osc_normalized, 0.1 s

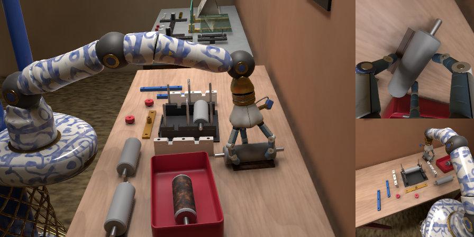R 710 129 37, 13 -5 -99, 47 -87 11, 83, tips 0 -50 147, 43 25 147, -43 25 147. Base. Camera 934 -811 627, -38 81 -44, 92 39 -6

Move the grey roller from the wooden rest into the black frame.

[0.000, 0.000, 0.000, 0.000, 0.000, 0.000, 0.04, 0.000, 0.079, 0.001, -0.057, -0.028, 0.001, 0.055, -0.030, 0.000, 0.000, 0.000, 0.000]
